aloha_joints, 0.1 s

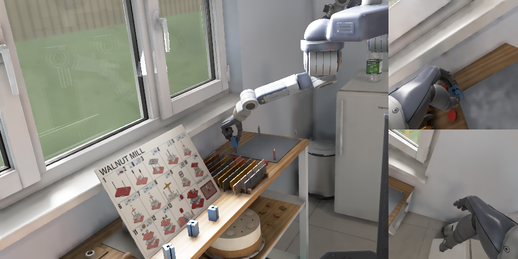R joints 74 84 -49 100 77 -96 19, 460 -374 422, 0 0 -100, 100 0 0, 96, tips 15 -12 123, 21 106 124, 4 106 125, -13 107 122, -28 104 102. L joints -55 67 107 87 -33 -46 -42, 564 145 82, 5 -16 -99, -98 -21 -1, 21, tips 14 -29 124, 24 -65 125, 6 -65 125, -10 -43 56, -22 -42 51. Torso joints 616. Base. Camera -590 1290 706, 74 -59 -33, -65 -75 -10
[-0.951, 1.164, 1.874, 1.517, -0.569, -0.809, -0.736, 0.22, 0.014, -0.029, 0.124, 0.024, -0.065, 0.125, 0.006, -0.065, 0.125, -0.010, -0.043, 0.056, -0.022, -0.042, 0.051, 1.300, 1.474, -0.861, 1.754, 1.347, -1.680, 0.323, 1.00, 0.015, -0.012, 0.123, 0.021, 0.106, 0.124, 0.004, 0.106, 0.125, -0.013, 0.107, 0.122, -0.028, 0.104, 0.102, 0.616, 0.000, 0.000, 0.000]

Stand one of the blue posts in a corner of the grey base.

[-0.952, 1.154, 1.878, 1.506, -0.560, -0.800, -0.735, 0.07, 0.015, -0.042, 0.120, 0.023, -0.061, 0.124, 0.005, -0.057, 0.122, -0.010, -0.043, 0.056, -0.021, -0.041, 0.051, 1.300, 1.474, -0.861, 1.754, 1.347, -1.680, 0.323, 1.00, 0.015, -0.012, 0.123, 0.021, 0.106, 0.124, 0.004, 0.106, 0.125, -0.013, 0.107, 0.122, -0.028, 0.104, 0.102, 0.616, 0.000, 0.000, 0.000]
